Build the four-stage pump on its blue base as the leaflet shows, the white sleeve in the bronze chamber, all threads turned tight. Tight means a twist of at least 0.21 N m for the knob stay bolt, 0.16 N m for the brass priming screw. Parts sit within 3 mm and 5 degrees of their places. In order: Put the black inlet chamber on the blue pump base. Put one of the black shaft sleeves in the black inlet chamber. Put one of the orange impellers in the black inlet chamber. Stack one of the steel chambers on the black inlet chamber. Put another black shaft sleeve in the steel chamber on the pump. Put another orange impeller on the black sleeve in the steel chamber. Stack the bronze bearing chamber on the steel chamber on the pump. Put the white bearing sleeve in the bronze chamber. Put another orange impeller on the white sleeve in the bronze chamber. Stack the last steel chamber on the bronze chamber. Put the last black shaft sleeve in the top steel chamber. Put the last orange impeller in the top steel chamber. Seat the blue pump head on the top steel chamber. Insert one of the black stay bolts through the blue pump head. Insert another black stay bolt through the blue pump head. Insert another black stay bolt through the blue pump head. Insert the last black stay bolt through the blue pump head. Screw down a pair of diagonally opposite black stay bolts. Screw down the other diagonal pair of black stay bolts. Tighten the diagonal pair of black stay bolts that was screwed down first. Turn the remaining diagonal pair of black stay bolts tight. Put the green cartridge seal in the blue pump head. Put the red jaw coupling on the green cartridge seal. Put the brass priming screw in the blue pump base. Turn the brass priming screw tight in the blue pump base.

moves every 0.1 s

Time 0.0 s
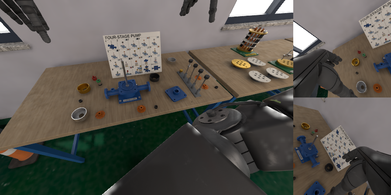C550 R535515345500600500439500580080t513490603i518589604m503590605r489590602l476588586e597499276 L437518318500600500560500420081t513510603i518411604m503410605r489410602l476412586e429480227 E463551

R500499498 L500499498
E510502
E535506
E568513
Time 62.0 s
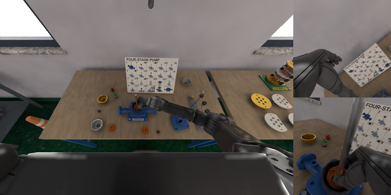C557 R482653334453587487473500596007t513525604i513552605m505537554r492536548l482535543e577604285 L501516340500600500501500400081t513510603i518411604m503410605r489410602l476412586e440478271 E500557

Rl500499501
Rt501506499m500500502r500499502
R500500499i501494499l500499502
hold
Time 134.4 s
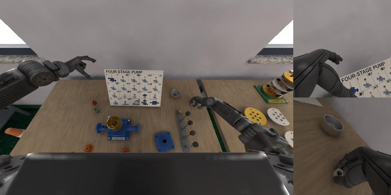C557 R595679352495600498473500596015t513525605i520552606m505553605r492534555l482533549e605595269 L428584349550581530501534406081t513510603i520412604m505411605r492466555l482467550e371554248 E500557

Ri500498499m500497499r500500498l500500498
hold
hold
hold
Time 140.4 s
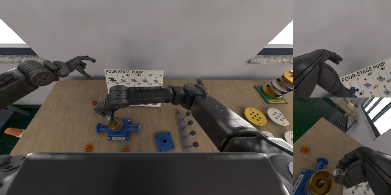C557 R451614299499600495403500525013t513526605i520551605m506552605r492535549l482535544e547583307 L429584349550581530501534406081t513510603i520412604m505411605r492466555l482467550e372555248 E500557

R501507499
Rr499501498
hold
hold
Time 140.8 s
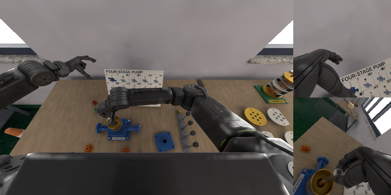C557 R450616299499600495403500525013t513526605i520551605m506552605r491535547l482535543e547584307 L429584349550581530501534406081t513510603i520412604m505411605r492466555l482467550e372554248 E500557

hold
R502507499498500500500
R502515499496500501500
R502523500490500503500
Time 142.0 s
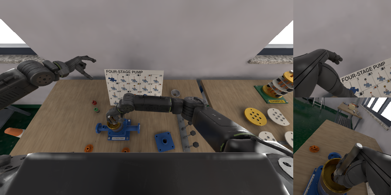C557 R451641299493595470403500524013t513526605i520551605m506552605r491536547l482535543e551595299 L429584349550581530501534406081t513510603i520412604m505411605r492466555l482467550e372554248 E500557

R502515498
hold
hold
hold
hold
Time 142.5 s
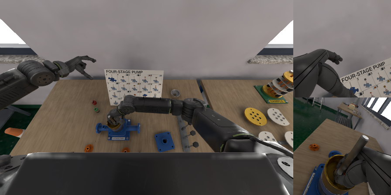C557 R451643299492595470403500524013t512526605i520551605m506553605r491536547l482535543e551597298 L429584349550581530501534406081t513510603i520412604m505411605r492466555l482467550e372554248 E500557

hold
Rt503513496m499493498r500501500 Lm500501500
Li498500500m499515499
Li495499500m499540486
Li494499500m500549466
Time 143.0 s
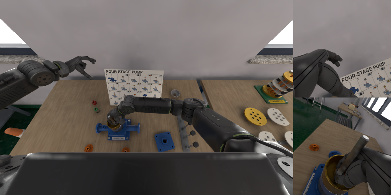C557 R450643299492595470403499524013t513526605i520551605m506553605r491536547l482535543e551597298 L429584349550581530501534406078t513510603i518411604m504428604r492466555l482467550e372554248 E500557

Li495500500m501535460
Lm501515471
hold
Lm500501496
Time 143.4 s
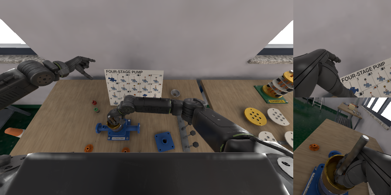C557 R450643299492595470403499524013t513526605i520551605m505553605r491536547l482535543e551597298 L429584349550581530501534406060t513510603i513411604m505463565r492466555l482467550e372554248 E500557

Lm500500498
hold
L500500498
hold
hold
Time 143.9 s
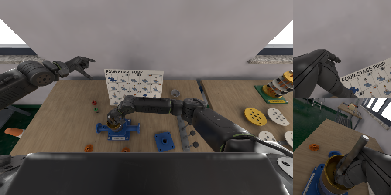C557 R450643299492595470403499524013t513526605i520551605m505552605r491536547l482535543e551597298 L428584349550581530501534406060t513510603i513411604m505463563r492466555l482467550e372554248 E500557

L500500499
hold
hold
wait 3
L502499498
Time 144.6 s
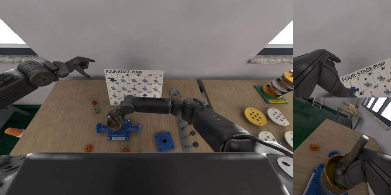C557 R450643299492595471403499524013t513526605i520551605m505552605r491536547l482535543e551597298 L428584349550581530501534406060t513510603i513411604m505463563r492466555l482467550e372554248 E500557

hold
L502499498
L502499498
hold
hold
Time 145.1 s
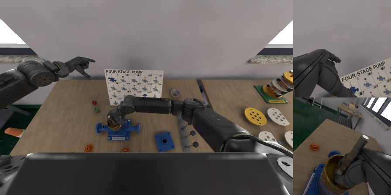C557 R450643299492595471403499524013t513526605i520551605m505552605r491536547l482535543e551597298 L429584349550581530501534406060t513510603i513411604m505463563r492466555l482467550e372554248 E500557

hold
Rt504513496i498493498 L502499499
L505499500500501500500
L509498501501502501500e503519505
L511497502501503501500e505530506
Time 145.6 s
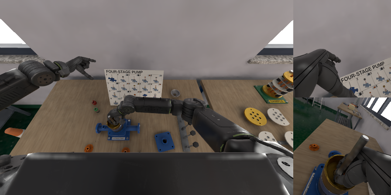C557 R451643299492595471403499524013t514526605i520552606m505552605r491536547l482535543e551597298 L430584349550581530500534406060t513510603i513411604m505463563r492466555l482467550e372556249 E500557

L509498501e508539505
L502499499500500500500e510542502
L494500497500498499500e510541495
L489501496499497499500e509534493
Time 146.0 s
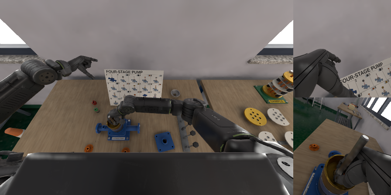C557 R450643299492595470403499524013t514526605i520552606m505552605r491536547l482535543e551597298 L431584350550581529499535406060t513510603i513411604m505463563r492466555l482467550e374568249 E500557

Rt501513496 L491501496500497500500e507523494
L495501497e504512497
hold
hold
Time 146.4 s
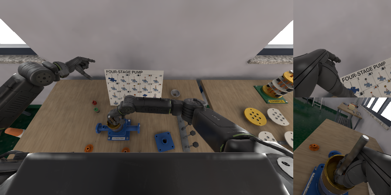C557 R451643299492595471403499525013t514526605i520552606m505552606r491536547l482535543e551597298 L428585349550581531501535406060t513510603i513411604m505463563r492466555l482467550e376574247 E500557

hold
Rt501508498i500495499m500496499
R501500499t500501500i500499500m500499500 L502500497t500493501i500503501
R501499499t500499500i500501500m500501500 L503505488499501500500t500487501i500508501
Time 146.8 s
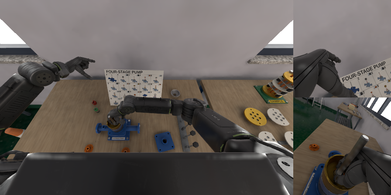C557 R450643299492595470403499525014t513525605i520552606m506553606r491536547l482535543e551597298 L428585349549581531501535406056t513507604i513413604m505463563r492466555l482467550e376574247 E500557

R501497499t500499500i499502500m500502500 L505511477498502500500t500484501i500511501
R501488499t500498500i499502500m500503500 L508520462497504500500t500487500i500511500e497498470
R501477499t500498500i500503500m500503500 L510526452497505501500t500488500i500512500e502509460
R502467502t500496499i500505499m500505499r500499502l500499502 L512530444496506501500t500487500i500513500
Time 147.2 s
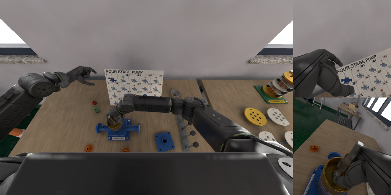C557 R451639299492595470403500525020t513523605i519555606m506556606r491536547l482535543e551596299 L431592337550582526497532405032t513490604i513428605m505463563r492466555l482467550e376574239 E500557

R504461506t500499499i500501499m500501499l500499503 L512532441496506501500t500492500i500513500
R514457513500503501500t500494500i500505500m500505500r500498505l501498505 L513533440496506501500i500507500
R525456518501506502500t499490500i500510500m500509500r500500504l500499503 L513534440496506502500t500498500i500505500
R540461521501511504500t499485500i500515500m500515500r500500503l500500503 L513533439495506502500t500498500i500503500
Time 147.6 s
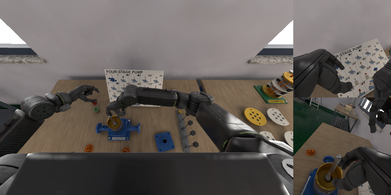C557 R455625304490595471404499529034t513516605i519563606m506563605r491535552l482533547e556591303 L435603318551584520491528404020t513484604i513438605m505463563r492466555l482467550e382582220 E500557

R551469522502514505500t500482500i500517500m500517500r500500503l500500501 L513533439495507502500t500499500
R559476522502517506500t500481500i500517500m500518500r500500502l500500501 L513533439495507501500t501490498i501511498m500500498r500500499l500500499e528503443
R562479521502518506500t500481499i500515500m500518500l501500501 L513534440495507501500t500498500i500502500m500500499r500500501l500501500e540510442
R562480522502518506500i500510499r500500501 L512536441495507501500t500490498i500509498m500500499r500500499l500500499e552517443
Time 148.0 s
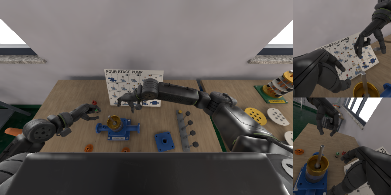C557 R473617312478595476412491546079t512493604i520584606m506585606r491535554l482533549e574588301 L438614298551585512484523404012t513478604i514444605m505463561r492466555l482467550e391584201 E500557

R562480522502518505500i500507499 L514538442495507501500t499504501i499495501m500500501r500500501l500500501e562518446
R562480522502518505500r500499501l500500501 L516541446495508501500e565519455
R563480522502519505500 L518545450494509502500e558513465
R563480522502519506500 L520550457493511502500e540508479
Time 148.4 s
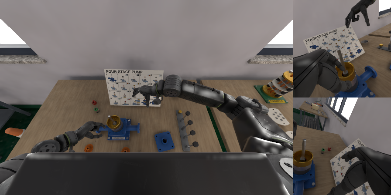C557 R493610320468594485424485564080t512490603i520587605m506589605r491534555l482533550e594585293 L443628280550587503475517405017t512481605i513440605m505463562r492466555l482467550e411590185 E500557

R562481522502518506500l500499501 L522554463492512502500
R561481522502518506500 L523558470492512502500
R560481522502518505500 L523560476492512502500
R560480522502518505500 L522559480492512502500
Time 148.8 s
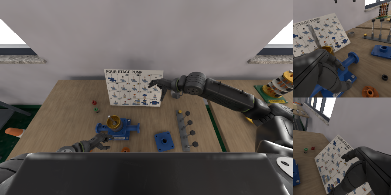C557 R513603329459591494441478577080t512490603i520587605m506589605r491534555l482533550e610578281 L451648270548587488462508408017t512482605i513440605m505463562r492466556l482467550e417592183 E500557

R560480522502518505500 L521556484492512502500
R561480522503518506500 L518547487493510502500
R561480521503519506500 L514536490495508502500e504516513
R560480521503519506500 L508521494
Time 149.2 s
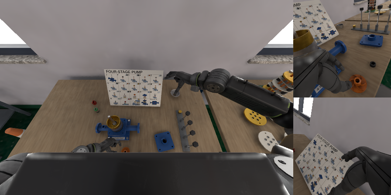C557 R533596337453588506460473587080t512490603i520587605m506589605r491534555l482533550e620569268 L456663266544587477452501412017t512482605i513440605m505463562r492466556l482467550e417598188 E500557

R560480521502518505500 L504510497
R559480522502518505500
R559479522502518505500
R556480521503518506500
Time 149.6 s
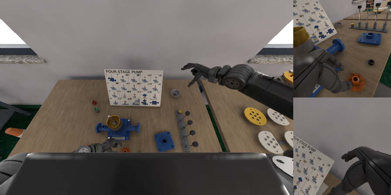C557 R553589345450585518481469593080t512490603i520587605m506589605r491534555l482533550e626559258 L457665266544587476451500413017t512482605i513440605m505463562r492466556l482467550e418599189 E500557

R553482519503517505500
R544485515502514504500
R534488512501511503500
R521492508
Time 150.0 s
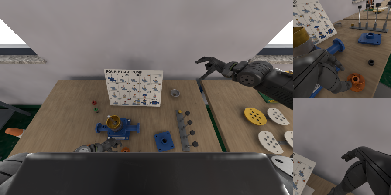C557 R567585351449582528497466594080t512490603i520587605m506589605r491534555l482533550e628553253 L457664266544587476451500413017t512482605i513440605m505463562r492466556l482467550e418599189 E500557

L499500499499500500500
R503498501501501500500
hold
hold
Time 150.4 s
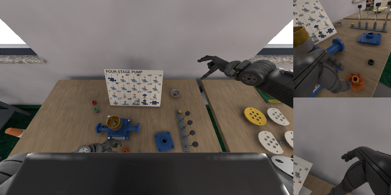C557 R569584352450581529499466594080t512490603i520587605m506589605r491534555l482533550e628553252 L457665265544586475451499413017t512482605i513440605m505463562r492466556l482467550e418599189 E500557

hold
R499500499
hold
L498500501
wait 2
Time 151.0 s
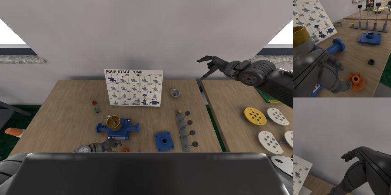C557 R569584352450581529499466594080t512490603i520587605m506589605r491534555l482533550e628553252 L457665266544586475451499413017t512482605i513440605m505463562r492466556l482467550e418599190 E500557

hold
hold
L504508499501500500500
L508516498
L512523497
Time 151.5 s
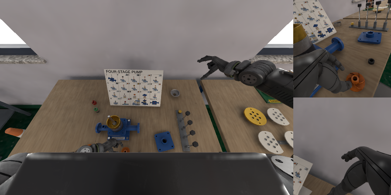C557 R569584352450581529499466594080t512490603i520587605m506589605r491534555l482533550e628553252 L458668266544587476451500413017t512482605i513440605m505463562r492466556l482467550e419600190 E500557

L513525496
L512523495
L510520495
L508516495
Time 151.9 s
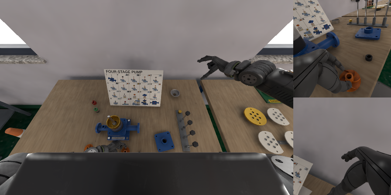C557 R568584352450581529499466594080t512490603i520587605m506589605r491534555l482533550e628553252 L462675264544587476451500413017t512482605i513440605m505463562r492466556l482467550e422603191 E500557

L506512495
L503507497
hold
hold
Lt500496500i500503500
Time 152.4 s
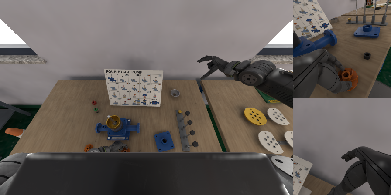C557 R568584352450581529499466594080t512490603i520587605m506589605r491534555l482533550e628553252 L464678264544587476451500413017t513481605i513440605m505463562r492466556l482467550e423604192 E500557

Lt500494500i500505500
hold
Lt499494500i500505500
Lt499495500i500501500
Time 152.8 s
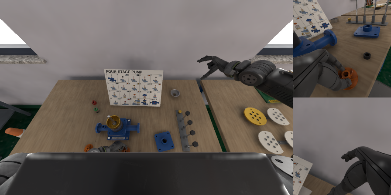C557 R568584352450581529499466594080t512490603i520587605m506589605r491534555l482533550e628553252 L464677264544587476451500413010t514476605i513444606m505463562r492466556l482467550e423604192 E500557

Lt499495500
hold
Lt499495498i500507498l500500499
Lt499492497i501512497m500500498r500500498l500500498
Lt500489496i502515496m500500497l501500498
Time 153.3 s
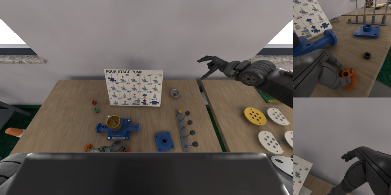C557 R569584352450581529499466594080t512490603i520587605m506589605r491534555l482533550e628553252 L464678264544587476451500413007t513473604i512445605m505463562r492466555l482467550e423604192 E500557

Lr500500497l501500498
Lt501491497i502510497m500500497l501500498
Lt500494498i501506498r500500498
Lt500496499i501505499m500500497r500500498l500500498
Li500505499r500500498
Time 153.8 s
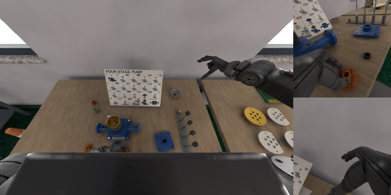C557 R568584352450581529499466594080t512490603i520587605m506589605r491534555l482533550e628553252 L464678264544587476451500413007t513474604i513446605m505463557r492466551l483467546e423604192 E500557

Lm500500498
Lt500495499r499499499l500499499
L499494499
L498482499t500494498
L492470500500502500500t500494499r500499499e492489493
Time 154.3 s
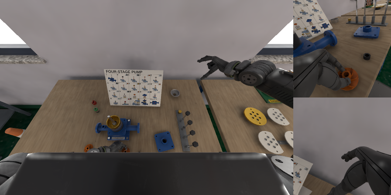C557 R568584352450581529499466594080t512490603i520587605m506589605r491534555l482533550e628553252 L463676263543587476451500413007t513474604i513446605m505463556r491466550l482466545e423603191 E500557

L483462501500505500500
L469461503500509500500t500494498i501507498
L456462505500512499500t500492498i501508498l500500499
L446463507500514499500t501491497i502509497m500499499r500499499l500499499
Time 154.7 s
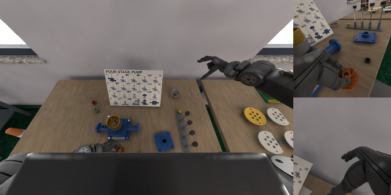C557 R568584352450581529499466594080t512490603i520587605m506589605r491534555l482533550e628553252 L455664264541587473445500417007t513474604i513446605m505463556r492465549l482466545e414598191 E500557

L442463508500516499500t501490497i502510497m500499498r500499498
L444461512500516499500t501489497i502511497l500499499e455481523
L449457518500516500500t501488497i501511497m500500498l500500499e453477530
L458454526500515500500e450473539
